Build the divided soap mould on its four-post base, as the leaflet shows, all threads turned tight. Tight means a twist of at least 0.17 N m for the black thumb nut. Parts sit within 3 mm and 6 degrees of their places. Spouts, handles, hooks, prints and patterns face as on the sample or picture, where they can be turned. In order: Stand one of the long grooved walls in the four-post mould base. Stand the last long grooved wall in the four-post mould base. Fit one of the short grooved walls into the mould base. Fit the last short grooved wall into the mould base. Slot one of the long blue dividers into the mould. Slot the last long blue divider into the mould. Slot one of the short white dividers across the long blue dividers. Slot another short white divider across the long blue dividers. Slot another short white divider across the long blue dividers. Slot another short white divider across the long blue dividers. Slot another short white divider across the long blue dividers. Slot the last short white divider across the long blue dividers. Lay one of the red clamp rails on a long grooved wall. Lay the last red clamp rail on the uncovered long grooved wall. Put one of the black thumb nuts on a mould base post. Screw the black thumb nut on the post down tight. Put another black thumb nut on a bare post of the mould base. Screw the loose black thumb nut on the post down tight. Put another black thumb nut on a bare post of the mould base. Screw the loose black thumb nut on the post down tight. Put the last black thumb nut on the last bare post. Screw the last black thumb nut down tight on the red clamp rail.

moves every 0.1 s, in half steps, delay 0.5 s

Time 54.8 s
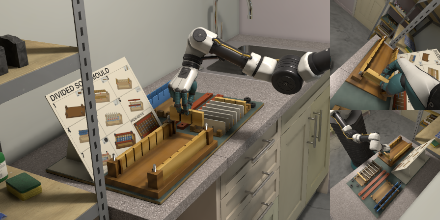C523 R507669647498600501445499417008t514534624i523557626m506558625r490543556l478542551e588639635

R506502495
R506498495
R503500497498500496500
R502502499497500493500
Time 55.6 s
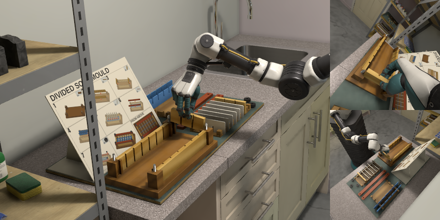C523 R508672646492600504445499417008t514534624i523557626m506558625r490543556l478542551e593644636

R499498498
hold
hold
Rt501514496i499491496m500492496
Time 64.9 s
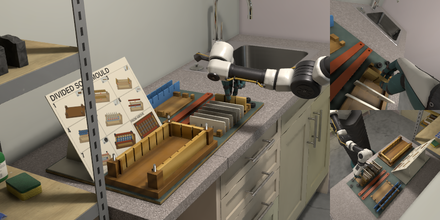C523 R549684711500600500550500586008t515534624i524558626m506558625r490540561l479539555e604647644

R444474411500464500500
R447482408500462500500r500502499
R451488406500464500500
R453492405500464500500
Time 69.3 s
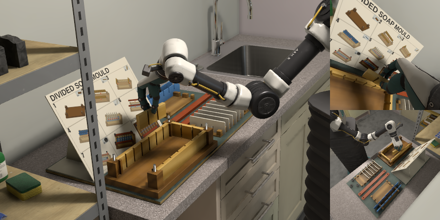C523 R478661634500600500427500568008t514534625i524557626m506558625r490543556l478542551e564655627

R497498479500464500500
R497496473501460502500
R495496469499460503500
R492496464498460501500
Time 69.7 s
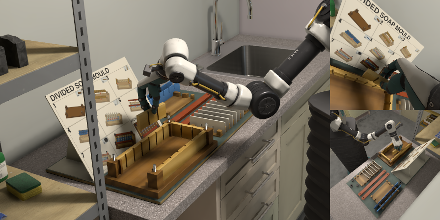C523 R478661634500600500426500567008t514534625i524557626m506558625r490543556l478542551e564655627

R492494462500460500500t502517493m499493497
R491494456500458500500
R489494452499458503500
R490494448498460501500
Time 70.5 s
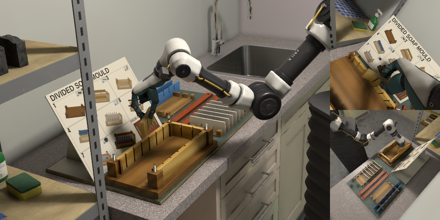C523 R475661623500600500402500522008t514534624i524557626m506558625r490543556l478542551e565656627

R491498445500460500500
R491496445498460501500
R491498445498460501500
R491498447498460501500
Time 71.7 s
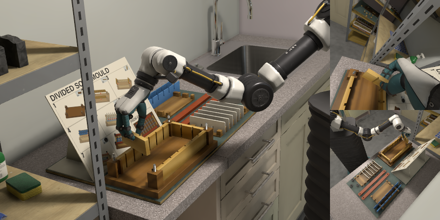C523 R467662590500600498422499438008t514534624i524557626m506558625r490543556l478542551e557645618

R503520497
R504514498
R504504498
hold
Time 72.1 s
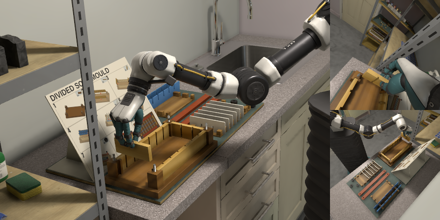C523 R466665583501600498441499419008t514534624i524557626m506558625r490543556l478542551e553639617

R504496498
hold
R504496498499500503500
R504496500498500505500
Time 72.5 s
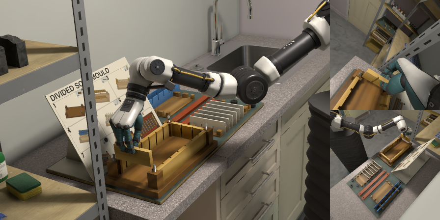C523 R466668582501600498445499417008t514534624i524557626m506558625r490543556l478542551e553638617

R504498500498500510500
R504498500498502510500
R506500499500502509500
R505500498501500508500
R507504497503500507500
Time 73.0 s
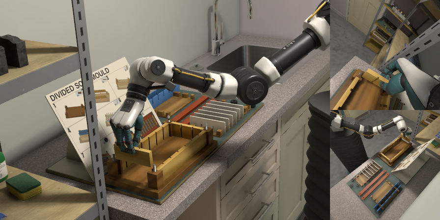C523 R466669582500600497445498417008t514534624i524557626m506558625r490543556l478542551e553639617

R505508496503500507500
R507510497505500506500
R505508498504500505500
R507502497502500504500
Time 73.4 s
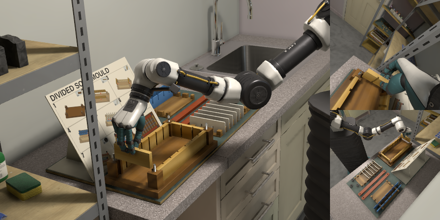C523 R467669582494600497444494417008t514534624i524557626m506558625r490543556l478542551e556643618

R507502497
R505500498499500498500
R502500499498500495500
R498500501495500494500
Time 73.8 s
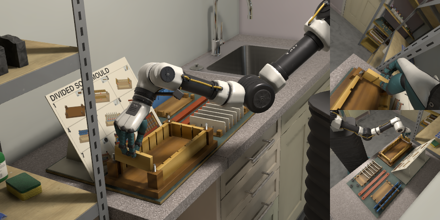C523 R467671582490599499445493417008t514534624i524557626m506558625r490543556l478542551e558646617

R498504501495500494500
R497504503495500494500
R497502503495500494500
R499498503498500495500
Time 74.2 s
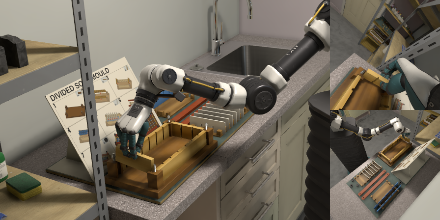C523 R467672582489599499445493417008t514534624i524557626m506558625r490543556l478542551e559647616

hold
hold
R502508499
R502522499498500501500
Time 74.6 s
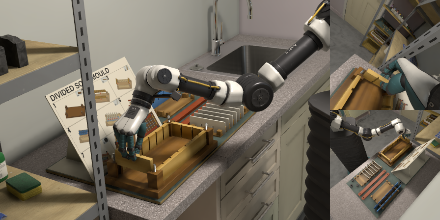C523 R467674582494600496445493417008t514534624i524557626m506558625r490543556l478542551e557645618

R504534498t502516495
R504536500
R504528498
R502518499t502513497i499493498m500494498
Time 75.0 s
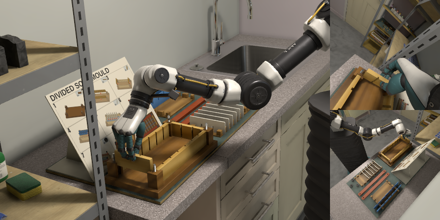C523 R466674582496600495445494417008t514534624i524557626m506558625r490543556l478542551e556644618

R504508498t501504499i500498499m500498499
R504502498t500499500i500501500m500501500
Rt500497500i500503500m500503500
Rt500495500i500505500m500505500
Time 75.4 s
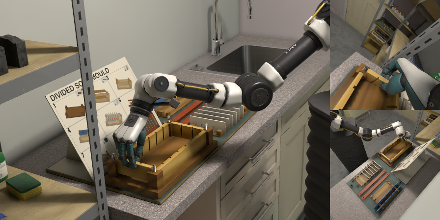C523 R466681582497600494445493417008t514534624i524557626m506558625r490543556l478542551e557645619

hold
Rt500499500i500505500m500503500r500499502l500499501
Rt501500500m500502500r500498504l500499503
R504490498r500497505l500499504
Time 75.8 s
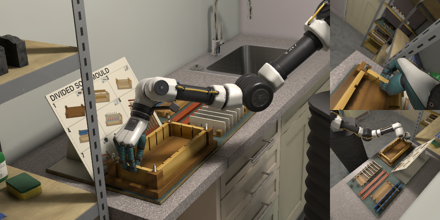C523 R466683582496600494445493417010t514533624i524558626m506558625r490543556l478542551e557646619

R504478498r500499506l501498506
R508468507500506500500t501503499i500498499m500499499r500499507l501498506
R514462522500516500500t501509498i499495499m500496499r500500503l501499503
R524462544500526500500t500502500i500498500m500499500r500500503l501500502
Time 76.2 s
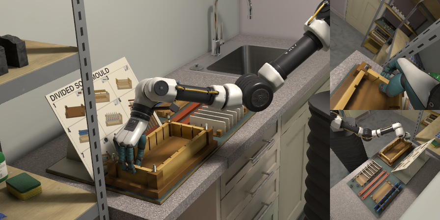C523 R466684582496600494445493417020t514529624i524563626m506563625r490543556l478542551e557646619

R531460563500534500500t501506498i499497499m500497499r500500499l501500500
R535462577500538500500t500498501i500499500m500499500r500500501l500500501
R533468582502540499500t500502500i500498500m500498500
R530472585501540497500t500507498i500496499m500496499r500501498l500500498
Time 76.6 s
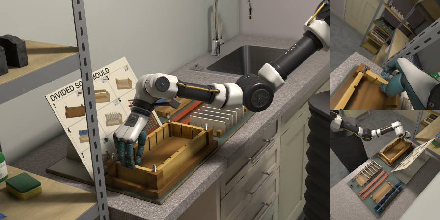C523 R467680583496600494442493419018t515530624i524564625m506564625r490540565l478539558e557646619

R527476584501538497500t500498501i500501501m500501501r500500501l500500501
R526478587500538500500t500503500i500499500m500499500r500500499l501500500
R524482588500538500500t500495502i500502501m500502501r500500502l500500501
R522486593502540499500t500497501
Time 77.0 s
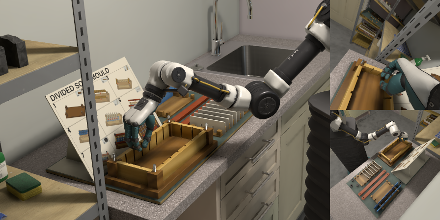C523 R472673594495600495427492432010t516535623i523561625m506561624r490540565l479539559e564655626

R519488595501538497500r500500501
R516492598502538499500
R514494599500538500500
R514496603500540500500
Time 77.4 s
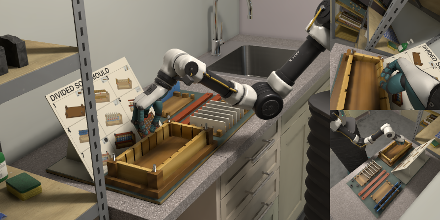C523 R477668614494600496410493458008t515537624i523559625m506560625r490540565l479539559e569660637

R511498607500538500500
R507502609502536499500
R506504609502536499500
R503506608500534500500
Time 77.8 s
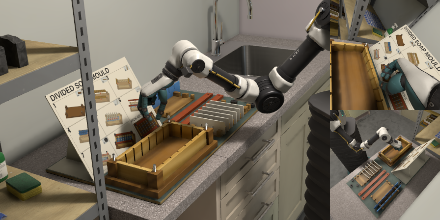C523 R480667634494600499402494484012t515533624i523560625m506561625r490540566l478539559e573661652

R501508609500530500500
R499508610500528500500
R497508611500526500500
R497512609500524500500
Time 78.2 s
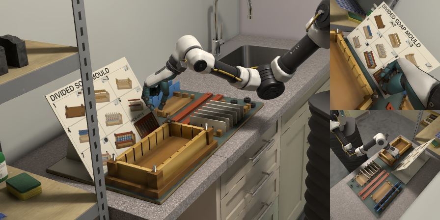C523 R482667654494600500400494507012t515533624i523560625m506561625r490540566l478539559e578657672

R495512610502522499500
R493512606502518499500
R491514607500516500500
R492514609500512500500
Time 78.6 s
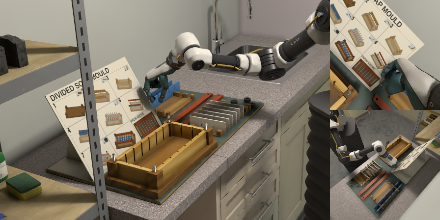C523 R481670679494600501405494531012t515533624i523560625m506561625r490540566l478539559e583648689

R492514609500510500500
R491512607
R491514607502504499500
R491514601
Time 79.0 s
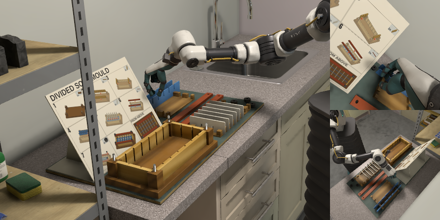C523 R480673702495600502411495544012t515533624i523560625m506561625r490540566l478539559e585638698

R492514585
R496514559
R499514527500500500500
R502510504
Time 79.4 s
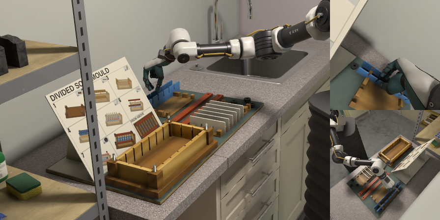C523 R478677725496600501413496550012t515533624i523560625m506561625r490540566l478539559e582633700

R505504496
hold
hold
hold
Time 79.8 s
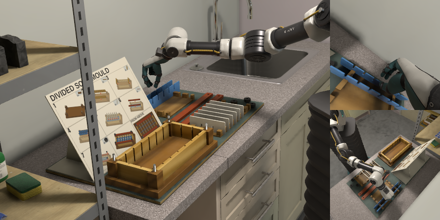C523 R476680742496600502414496551012t515533624i523560625m506561625r490540566l478539559e573632694

R501502497502502499500
R499512498
R500520496
R503522497t500505500i500495500m500496500
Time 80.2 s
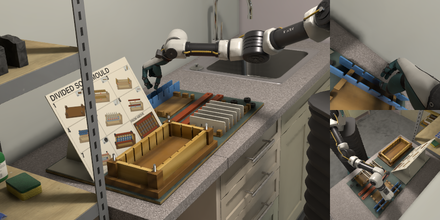C523 R476682742496600501414496551012t515533624i523560625m506561625r490540566l478539559e571632692

R503518497
R503512497t500505500i500495500m500496500
R505506496t500505500i500494500m500496500
Rt499500500i500495500m500496500
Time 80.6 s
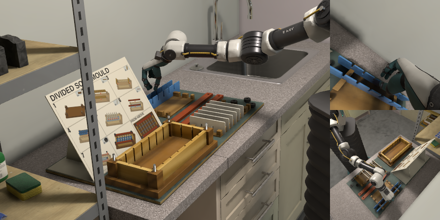C523 R475684742497600502414496551012t515533624i523560625m506561625r490540566l478539559e570633690

Rm500496500
Rt500503499m501500500
Rt501511497i499495498m500499499r500500499
R505490496t502518494i498493497m500496497r500500497l501500497
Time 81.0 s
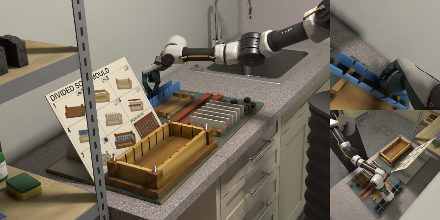C523 R475688742497600502414496551003t515538625i523555626m506557625r490540566l478539559e567633688

R505476496t502520492i498490496m499493496
R504450498t502519493r500500497
R502428504501498502500t502518493r500500497l501500498
R497406508l501500498
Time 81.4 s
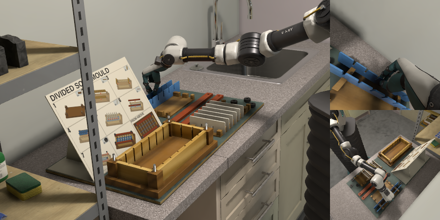C523 R475688742497600502414496551001t515537625i524553626m506554625r490540566l478539559e567633687

R492392510r500500497l500500498
R487382510r500500497l500500498
R488382508
R491382500m500492496r500501497l500501498
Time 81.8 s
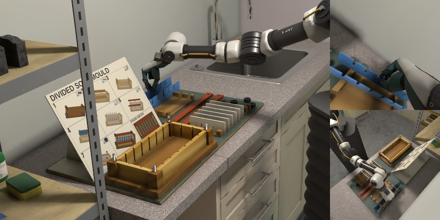C523 R475683742497600502414496551000t515540624i525553626m506554625r490540563l479539556e568633689

R493384490502502499500
R495384478502504499500
R497386464500506500500
R501396445500508500500i496490496r499501499l500501499
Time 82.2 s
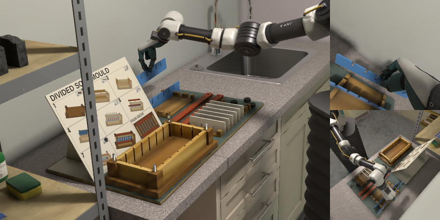C523 R472665745496600502414495551000t515540624i525553626m506554625r490540560l479539554e565625691

R506412427500510500500
R509432408500510500500
R512454396500508500500t503518493r500502499l500501499
R513478389500506500500
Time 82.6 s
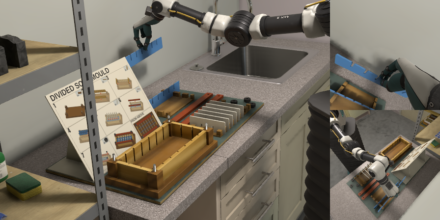C523 R469639743497600503415496552000t515540624i525552626m507554625r490541557l479540552e558614687

R514494382500506500500
R515508383499506498500
R513518384
R512526387497502499500
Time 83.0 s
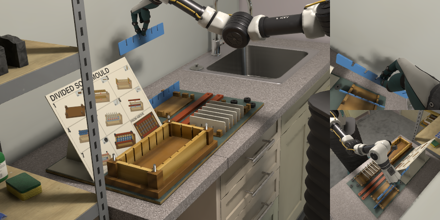C523 R470623728496600503418495558000t515540624i523553626m507554625r490542556l478541551e555614684

R514532386
R516536390
R515538392
R514542395
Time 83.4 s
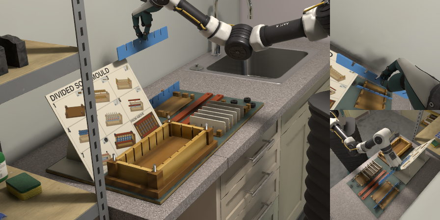C523 R472622708496600504421495561000t515540624i523553626m507554625r490543556l478542550e556624680

R513544393500498500500
R514546395
R513546398500496500500
R511550398
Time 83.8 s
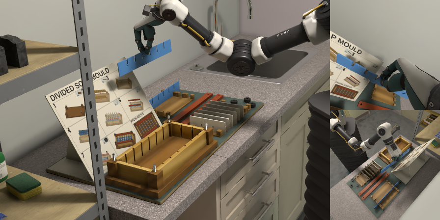C523 R475629683496600503421495562000t515540624i523553626m507554625r490543556l478542550e556634670

R511552398499496498500
R512554400499496498500
R512556400500494500500
R511558403500494500500
